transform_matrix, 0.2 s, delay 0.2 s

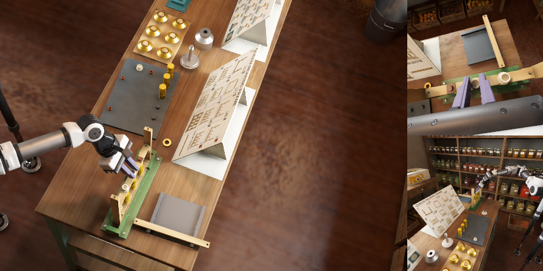R 790 -73 979, 57 -1 -82, -1 -100 0, 18. Base. Camera 1050 -661 2404, -6 49 -87, 94 32 12
matrix: 0.822 -0.012 0.569 0.790 -0.009 -1.000 -0.009 -0.073 0.569 0.002 -0.822 0.979; gripper: 0.018
base: 0.000 0.000 0.000

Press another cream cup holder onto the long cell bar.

matrix: 0.825 -0.012 0.564 0.789 -0.008 -1.000 -0.009 -0.073 0.564 0.003 -0.825 0.980; gripper: 0.031
